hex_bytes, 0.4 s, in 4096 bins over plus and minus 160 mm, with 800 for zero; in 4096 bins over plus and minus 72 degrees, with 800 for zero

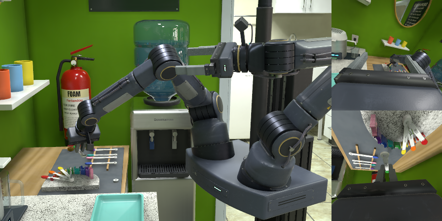R -327 475 1348, -31 77 56, -88 0 -48, 11. L 53 100 952, -94 7 33, 29 -29 91, 110. Base. Camera 600, 0 24 97, 100 0 0

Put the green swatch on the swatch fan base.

8BA9AC79B8C87FD8EBFFF800800800800800800000800800800
